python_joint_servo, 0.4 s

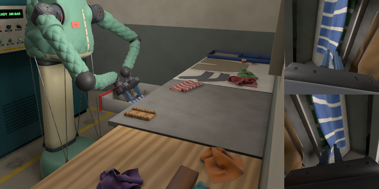R joints 52 14 -111 114 3 -95 19, 482 138 714, 68 4 -73, 73 4 68, 14. L joints 16 67 -74 130 -14 -59 2, 472 296 714, 68 -5 -73, -73 -4 -68, 14. Torso joints 755. Base. Camera 1506 -1450 1393, -48 82 -32, 86 51 2
right.servo_j([0.914, 0.247, -1.940, 1.990, 0.045, -1.663, 0.325])
right.gripper.move(0.014)
left.servo_j([0.277, 1.165, -1.283, 2.268, -0.245, -1.030, 0.043])
left.gripper.move(0.014)
torso.move(0.755)
base.move(0.000, 0.000, 0.000)

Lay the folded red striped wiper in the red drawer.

right.servo_j([0.942, 0.251, -1.872, 2.029, 0.193, -1.669, 0.277])
left.servo_j([0.350, 1.208, -1.272, 2.324, -0.022, -1.051, -0.052])
